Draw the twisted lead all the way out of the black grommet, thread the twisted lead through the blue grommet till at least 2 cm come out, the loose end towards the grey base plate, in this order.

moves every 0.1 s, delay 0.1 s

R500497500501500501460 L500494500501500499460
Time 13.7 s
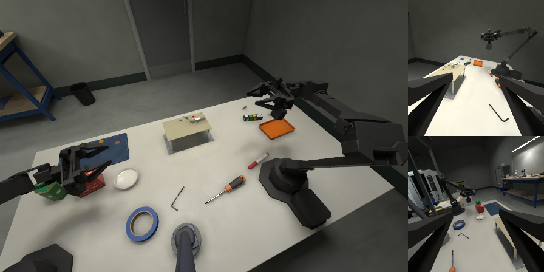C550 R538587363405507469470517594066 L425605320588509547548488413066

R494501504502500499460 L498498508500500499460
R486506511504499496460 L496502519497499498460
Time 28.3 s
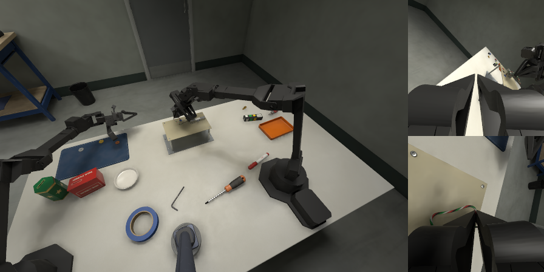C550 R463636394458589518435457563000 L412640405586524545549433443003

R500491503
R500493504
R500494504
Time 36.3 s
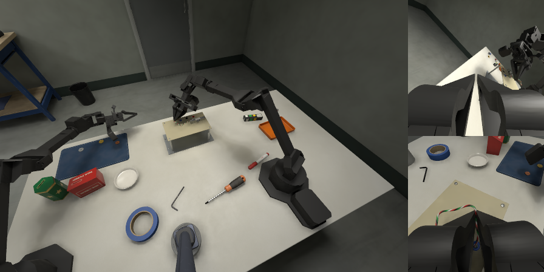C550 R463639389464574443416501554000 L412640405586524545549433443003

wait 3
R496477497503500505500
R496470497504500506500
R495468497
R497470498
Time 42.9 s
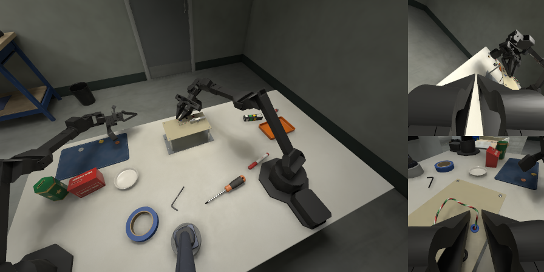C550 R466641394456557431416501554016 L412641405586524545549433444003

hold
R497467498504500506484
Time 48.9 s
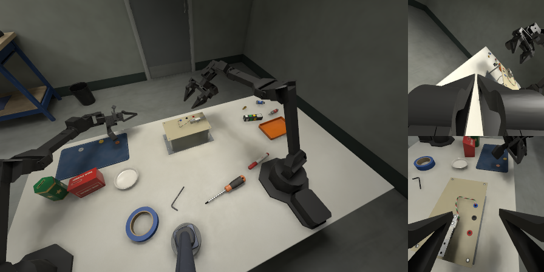C550 R479626404447572455436501577066 L412641405586524545548433443003

hold
hold
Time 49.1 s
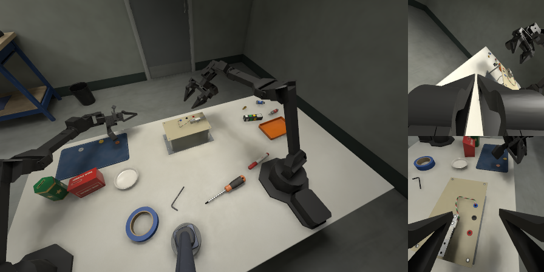C550 R479626404447572455436501577066 L412641405586524545548433443003

hold
hold
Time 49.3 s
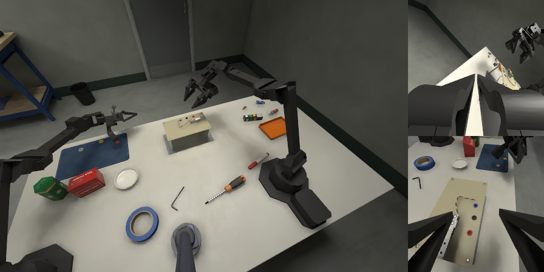C550 R479626404447572455436501577066 L412641405586524545548433443003

hold
hold
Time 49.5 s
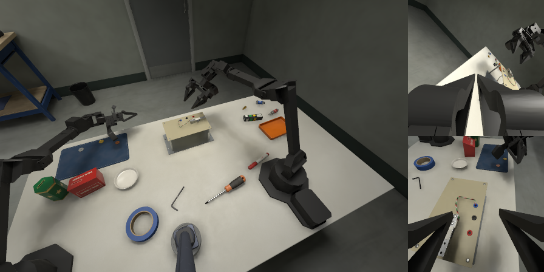C550 R479626404447572455436501577066 L412641405586524545548433443003

hold
hold
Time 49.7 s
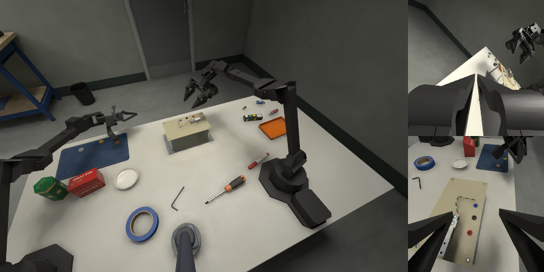C550 R479626404447572455436501577066 L412641405586524545548433443003

hold
hold
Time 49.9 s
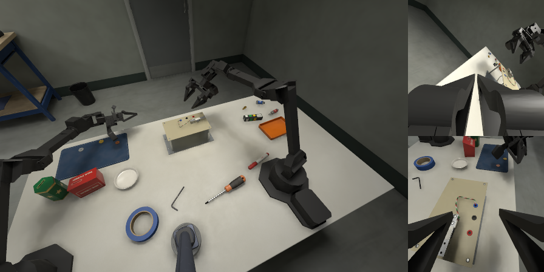C550 R479626404447572455436501577066 L412641405586524545548433443003

hold
hold
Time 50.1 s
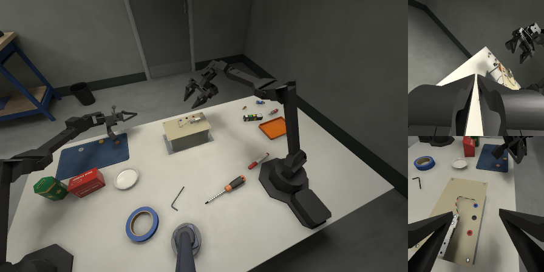C550 R479626404447572455436501577066 L412641405586524545548433443003

hold
hold
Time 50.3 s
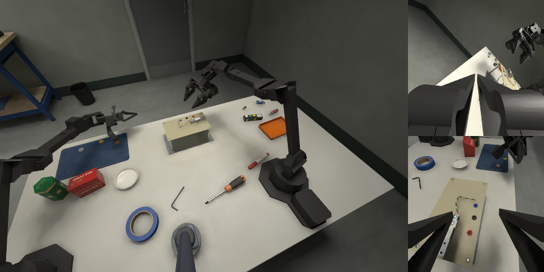C550 R479626404447572455436501577066 L412641405586524545548433443003

hold
hold
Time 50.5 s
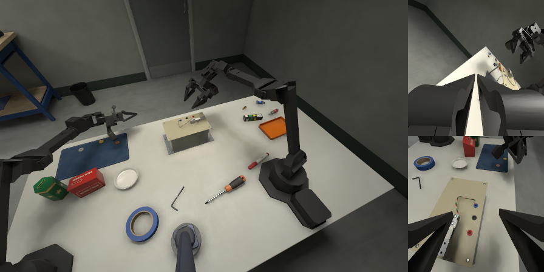C550 R479626404447572455436501577066 L412641405586524545548433443003

hold
hold
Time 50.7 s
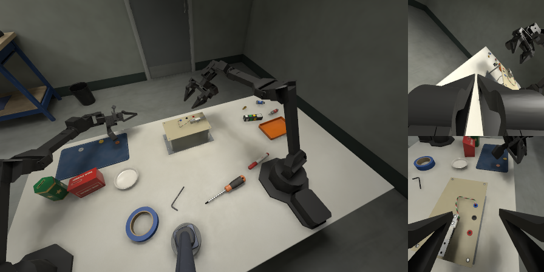C550 R479626404447572455436501577066 L412641405586524545548433443003

done
